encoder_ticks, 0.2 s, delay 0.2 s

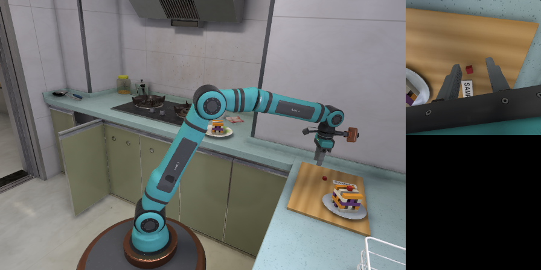R joints 57 19 81 0 80 17, 493 -660 483, 0 1 -100, 96 27 0, 41. Base. Camera -697 -561 1030, 85 36 -39, 41 -91 6
2695,2267,2973,2053,2953,2246,41,0,0,2048

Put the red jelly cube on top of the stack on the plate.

2719,2311,2936,2049,2946,2160,37,0,0,2048
